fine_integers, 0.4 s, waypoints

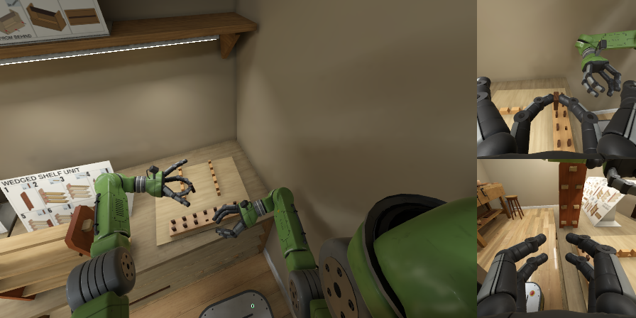R 381 -38 985, 0 97 -26, 100 0 0, 30, tips 18 -23 146, 18 23 146, -18 23 146, -18 -23 146. L 542 34 1071, -8 -95 -29, -100 8 1, 126, tips 18 102 129, 18 -101 130, -18 -10 146, -18 10 146. Base. Head -18 48. Camera 108 -24 1651, 64 -21 -74, -31 -95 0
38105,-3758,98517,-13991,-13971,-10718,2985,1836,-2318,14607,1842,2267,14636,-1842,2258,14597,-1842,-2303,14626,54162,3388,107131,13598,-14621,10014,12610,1840,10175,12941,1842,-10062,13012,-1842,-1013,14568,-1842,989,14576,0,0,0,-3149,8365

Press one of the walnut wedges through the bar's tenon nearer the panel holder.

38112,-3756,98514,-13992,-13971,-10719,2958,1835,-2375,14597,1842,2241,14631,-1842,2230,14590,-1842,-2391,14602,57439,4996,119215,12596,-14212,10187,12610,1840,10175,12940,1842,-10099,12974,-1842,335,13990,-1842,-441,13921,2,5,1,-3147,8366
